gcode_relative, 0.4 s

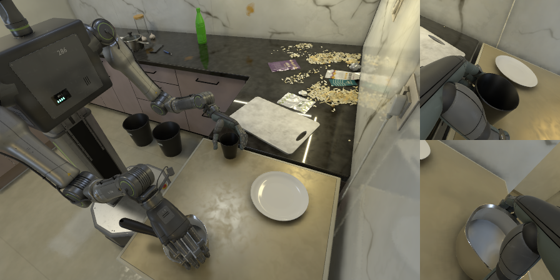R 759 -226 39, 11 -3 -99, 95 -31 11, 114, tips 18 -38 129, 25 148 131, 5 148 133, -15 148 129, -35 143 106. L 731 168 56, 31 -78 -55, -93 -38 0, 92, tips 18 -1 148, 25 -110 149, 5 -111 149, -15 -111 145, -33 -115 126. Camera 1014 -387 728, -39 59 -71, 88 46 -11

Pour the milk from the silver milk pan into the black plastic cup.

T1 G91 G1 X-0.1 Y-0.6 Z0.6
T1 M100 (index) 0.1 4.3 -3.5
T1 M100 (middle) 0.0 -13.8 10.2
T1 M100 (ring) 0.1 -13.7 10.2
T1 M100 (little) 0.0 -13.1 10.3
T2 G91 G1 X0.0 Y0.0 Z0.0 A0.0 B0.0 C0.0 S60.4
T2 M100 (thumb) 0.2 -14.4 0.0
T2 M100 (index) -0.1 14.3 0.0
T2 M100 (middle) 0.0 14.1 0.0
T2 M100 (ring) 0.1 14.2 0.0
T2 M100 (little) 1.1 9.9 3.3
